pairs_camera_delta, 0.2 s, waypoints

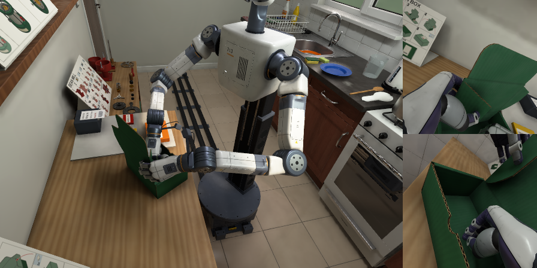R -201 148 1043, -6 83 55, -6 55 -83, 0, tips 12 45 120, 21 44 123, 3 48 123, -12 51 122, -28 53 109. L -191 97 853, -63 -8 78, 73 -40 55, 31, tips 15 -23 124, 21 -68 125, 4 -69 125, -13 -66 122, -28 -67 109. Base. Camera 1654, 5 -77 -64

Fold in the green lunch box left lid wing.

R: position x=-1 y=+7 z=+11 rotation rx=+1.0 ry=+0.2 rz=+0.0 thumb thumb_x=+5 thumb_y=+14 thumb_z=-7 index index_x=-1 index_y=-8 index_z=-4 middle middle_x=+1 middle_y=-4 middle_z=-1 little little_x=+0 little_y=+0 little_z=+0 | L: position x=-5 y=+1 z=+0 rotation rx=+0.0 ry=+0.0 rz=-0.1 grip=-18 thumb thumb_x=+1 thumb_y=-6 thumb_z=-1 index index_x=+0 index_y=+3 index_z=+0 middle middle_x=+0 middle_y=+2 middle_z=+0 ring ring_x=+0 ring_y=+1 ring_z=+0 little little_x=+0 little_y=+0 little_z=+0 | base forward=+0 left=+0 turn_left=+0.0
